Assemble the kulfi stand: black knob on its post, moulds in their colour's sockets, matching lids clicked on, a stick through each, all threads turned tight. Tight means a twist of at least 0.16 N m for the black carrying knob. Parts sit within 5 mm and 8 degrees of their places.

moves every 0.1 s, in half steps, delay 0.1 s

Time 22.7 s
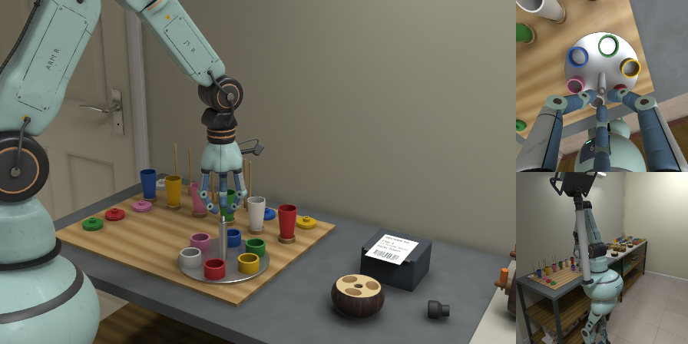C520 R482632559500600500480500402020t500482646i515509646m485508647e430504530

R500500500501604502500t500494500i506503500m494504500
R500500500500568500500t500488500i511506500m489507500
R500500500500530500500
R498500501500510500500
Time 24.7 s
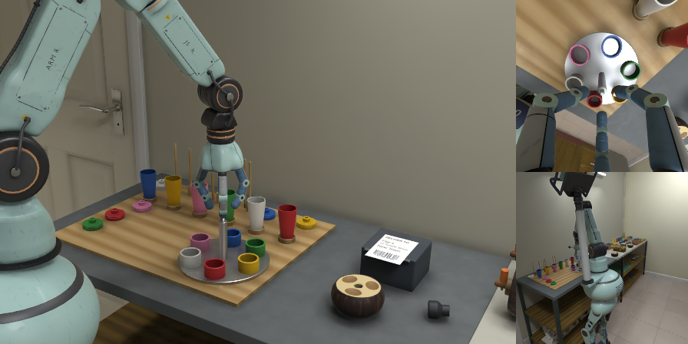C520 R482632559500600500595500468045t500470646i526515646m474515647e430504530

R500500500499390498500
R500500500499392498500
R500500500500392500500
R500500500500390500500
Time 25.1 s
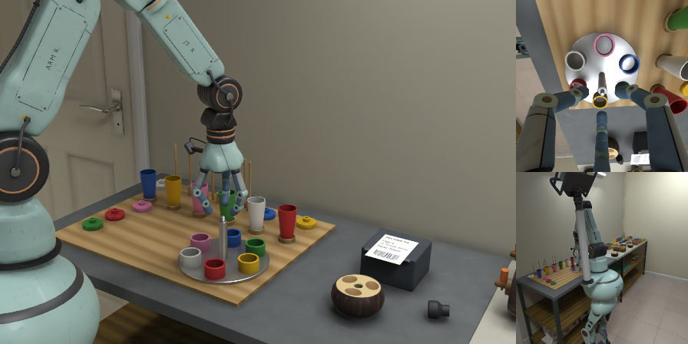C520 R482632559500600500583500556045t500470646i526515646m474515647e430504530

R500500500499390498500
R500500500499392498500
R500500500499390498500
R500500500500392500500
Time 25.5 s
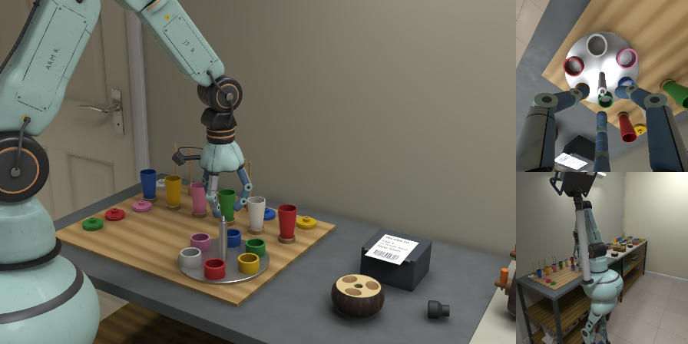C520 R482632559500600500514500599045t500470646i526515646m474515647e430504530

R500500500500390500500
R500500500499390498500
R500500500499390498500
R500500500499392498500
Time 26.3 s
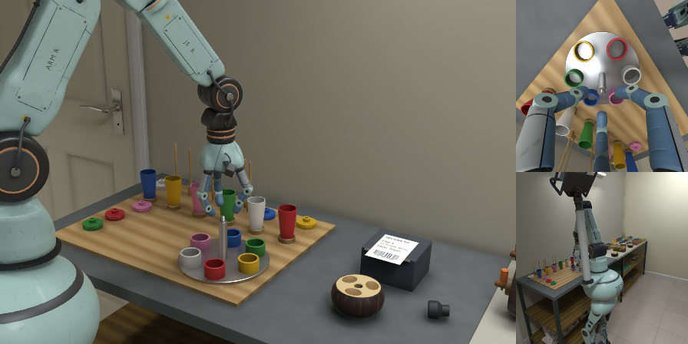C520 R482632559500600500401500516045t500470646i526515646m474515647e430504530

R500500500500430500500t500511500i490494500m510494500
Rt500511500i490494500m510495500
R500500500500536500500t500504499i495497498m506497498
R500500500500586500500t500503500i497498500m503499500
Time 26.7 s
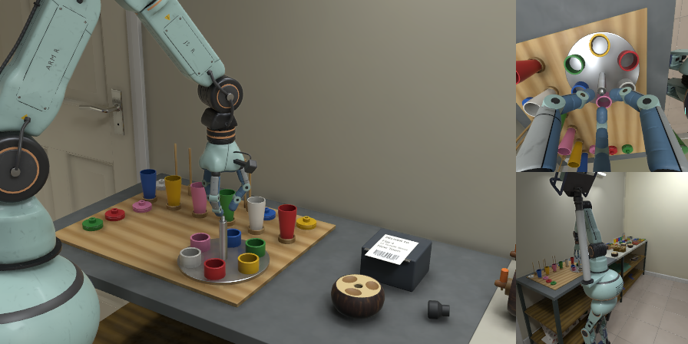C520 R482632559500600500401500487023t500481646i517510646m483510646e430504530

R500500500500606500500t500505499i494497498m506496498
R500500500501610502500t500502501i499500501m500500501
R500500500501608502500t500504498i494497497m506496497
R500500500501608502500t500498501i502501501m498501501
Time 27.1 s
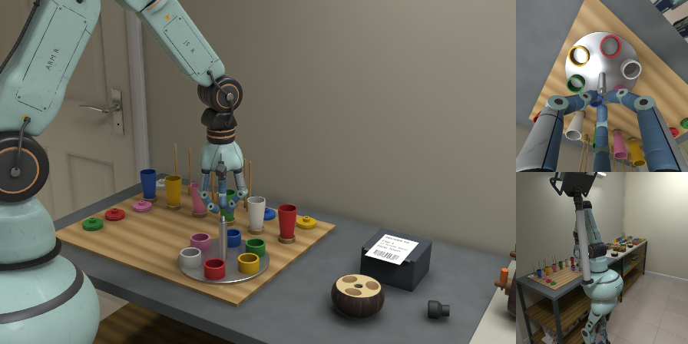C520 R482632559500600500422500563016t500484646i513508645m487508646e430504530

R500500500501608502500
R500500500500608500500
R500500500500610500500
R500500500501610502500
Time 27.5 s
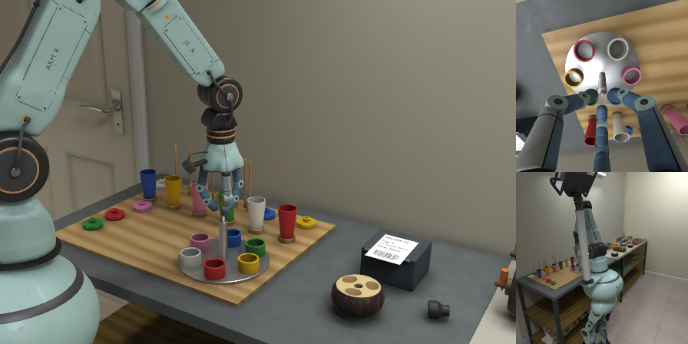C520 R482632559501600500494500600020t500482647i515509646m485509646e430504530

R500500500501610502500
R500500500501610502500
R500500500501608502500
R500500500501610502500
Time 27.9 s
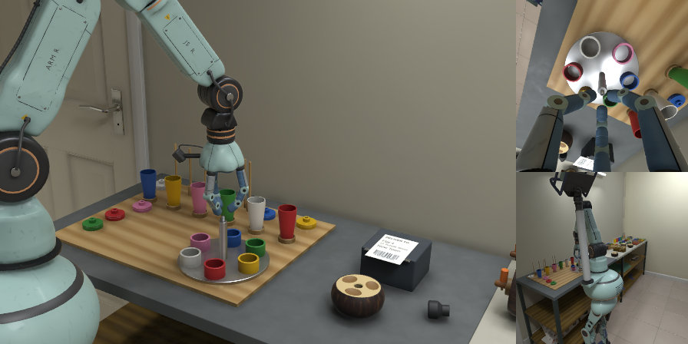C520 R482632559500600500569500572020t500482647i515509646m485509646e430504530

R500500500500608500500
R500500500500608500500
R500500500501610502500
R500500500501610502500
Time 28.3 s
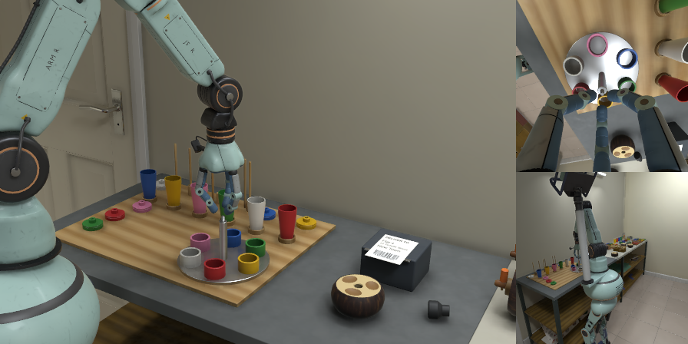C520 R482632559500600500600500498020t500482647i515509646m485509646e430504530

R500500500501610502500
R500500500500610500500
R500500500500610500500
R500500500500610500500
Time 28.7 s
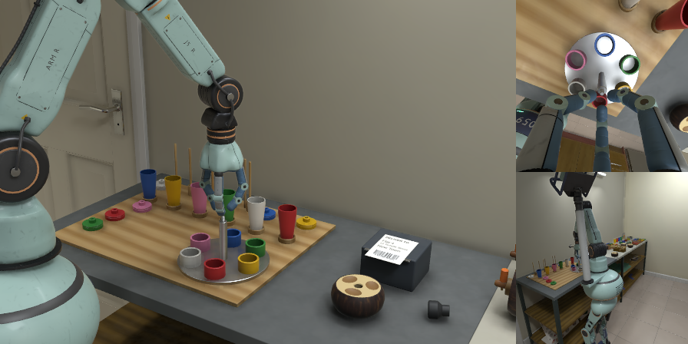C520 R482632559500600500566500425020t500482647i515509646m485509646e430504530

R500500500501608502500
R500500500501608502500
R500500500500608500500
R500500500500608500500
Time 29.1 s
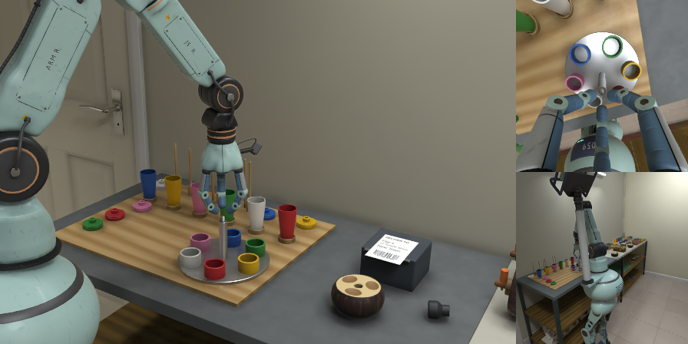C520 R482632559500600500500500400020t500482647i515509646m485509646e431504530

R500500500500610500500
R500500500500604500500t500494500i505503500m495503500
R501500502500570500500t500488500i511506500m489506500
R500500500500532500500
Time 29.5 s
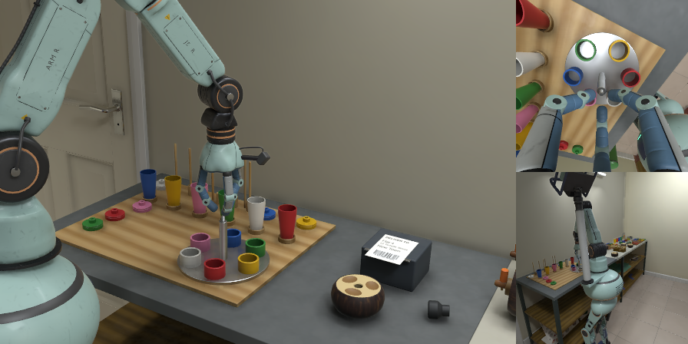C520 R482632559500600500428500431030t500476647i520511646m480511646e430504530

hold
hold
hold
hold
R500500500500458500500
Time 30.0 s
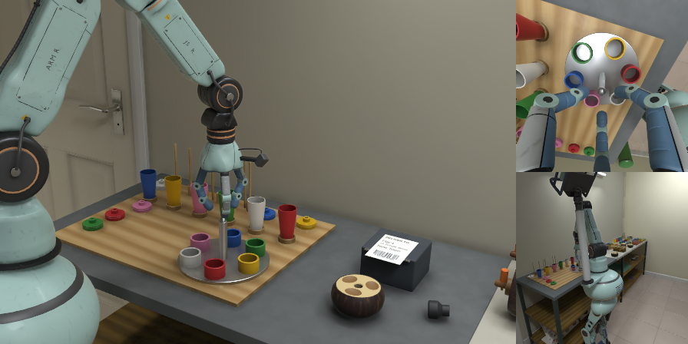C520 R482632559500600500425500434044t500470647i526515646m474515647e430504530

R500500500500418500500
R500500500500404500500
R500500500500402500500
R500500500499402498500
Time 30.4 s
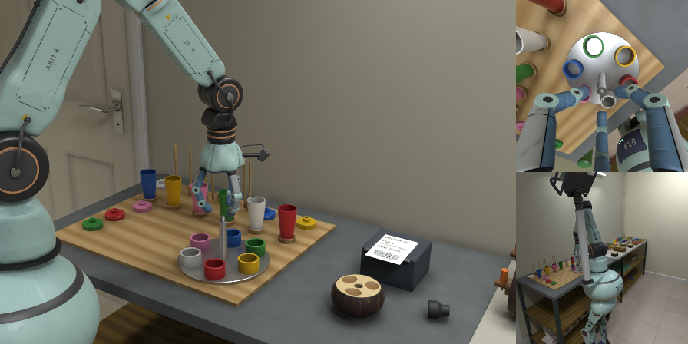C520 R482632559500600500473500404044t500470647i526515646m474515647e430504530

R500500500499400498500
R498500501500400500500
R500500500500400500500
R500500500500402500500
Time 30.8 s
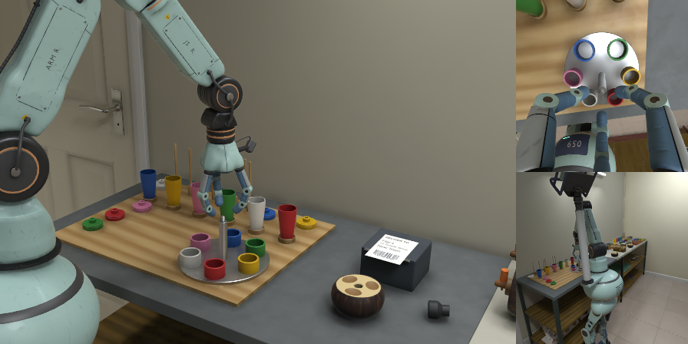C520 R482632559500600500538500408044t500470647i526515646m474515647e430504530

R500500500500404500500
R500500500500402500500
R500500500499402498500
R500500500499402498500
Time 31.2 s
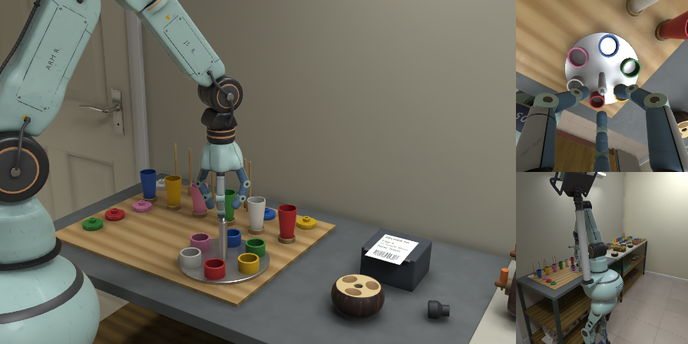C520 R482632559500600500594500466044t500470647i526515646m474515647e430504530

R500500500500400500500
R500500500500400500500
R500500500500408500500t500507500i495498500m505497500
R500500500500438500500t500512500i490495500m510494500
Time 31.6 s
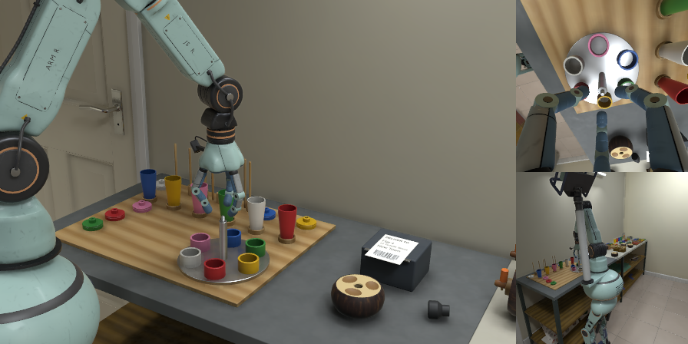C520 R482632559500600500592500539044t500470647i526515646m474515647e430504530

Rt500506500i490494500
R501500502500534500500t500506500i496497500m505498500
R500500500500582500500t500502500
R500500500500602500500t500506498i495497498m506497498
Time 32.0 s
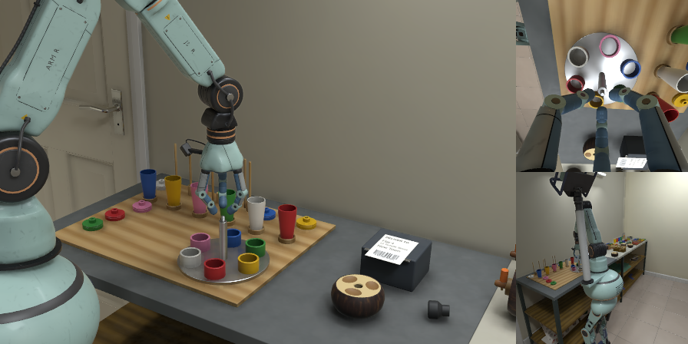C520 R482632560500600500589500546024t500479647i517510646m483510647e430504530

R500500500500604500500t500501500i499500500m501499500
R500500500501604502500t500505498i494497498m506496497
R500500500501606502500t500499501i500500501m499501501
R500500500501606502500
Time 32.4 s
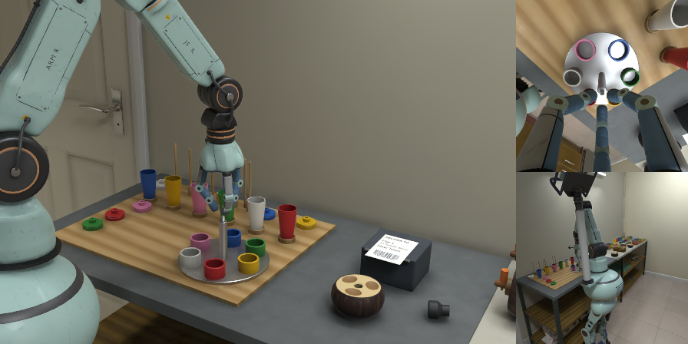C520 R482632560500600500596500471017t500484646i515509646m486508646e430504530

R500500500500604500500t500497501i502501501
R500500500500606500500
R500500500500604500500m499500500
R500500500501604502500
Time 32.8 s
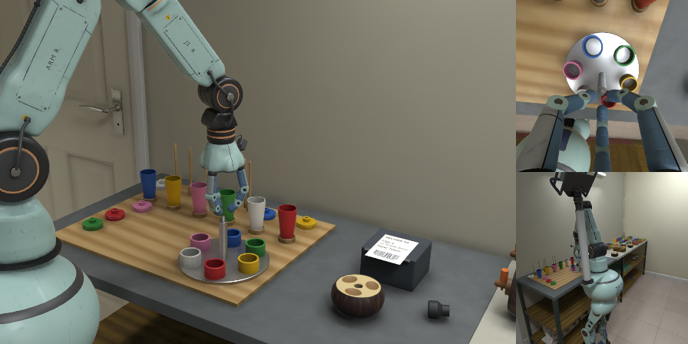C520 R482632560500600500537500407020t500482647i515509646m485509647e430504530

R500500500501598502500
R500500500500562500500
hold
hold
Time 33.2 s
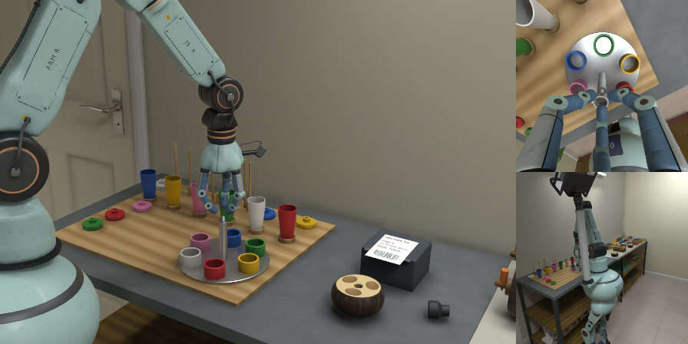C520 R482632560500600500481500402020t500482647i515509646m484509647e430504530

R500500500500500500500
hold
Rt500494500i505503500m495503500
R502496499500496496500t500482500i516509500m485509500
R505492497499494491500m485509500
R513488491499494491500
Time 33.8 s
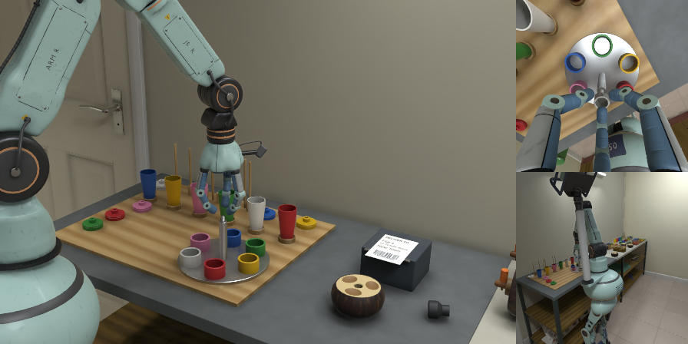C520 R482632559502600500482500402041t500470647i524514647m476514647e429504530

R525488487499494491500
R539490480498494489500
R549492476496494491500
R558494472496494491500
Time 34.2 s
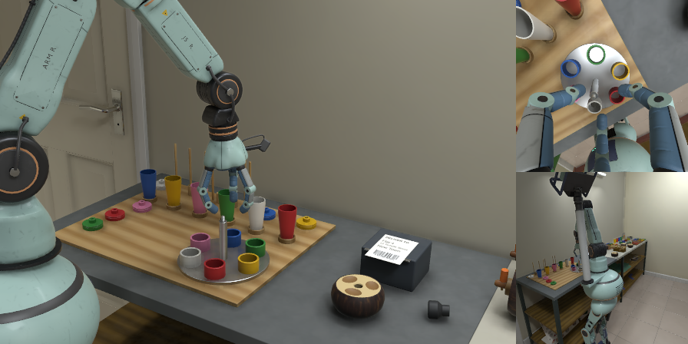C520 R489629556509600499487500401056t500464647i531518646m469518647e430503528

R563496469498494489500
R570498465498494489500
R577498460498494489500
R583498459496494491500
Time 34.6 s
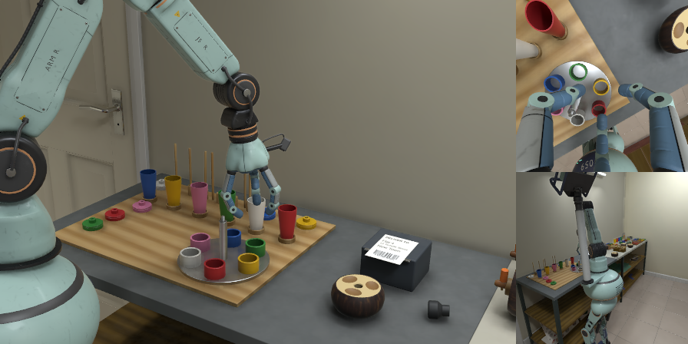C520 R501629550515599498491500400057t500464647i531518646m469518647e434505527

R586500457496494491500
R590500454497494488500
R592498455497494488500
R594498454496494491500
